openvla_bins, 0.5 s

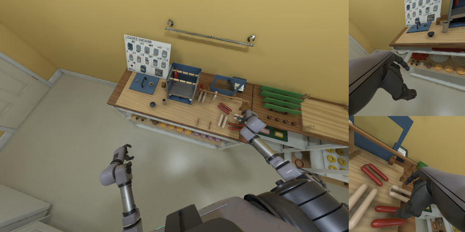R 500 18 858, 2 32 95, 54 -80 26, 48, tips 15 3 124, 24 89 126, 5 43 74, -11 40 66, -27 38 59. L -291 241 774, 25 25 94, 45 83 -34, 36, tips 15 -11 124, 24 -81 126, 5 -43 74, -11 -40 66, -27 -38 59. Base. Camera 935, 0 -36 -93

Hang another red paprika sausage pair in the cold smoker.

155 168 141 124 126 126 127 128 128 128 128 128 128 128 128 128 128 128 128 128 128 128 128 128 128 128 128 128 96 128 128 128 128 128 128 128 128 128 128 128 128 128 128 128 128 128 128
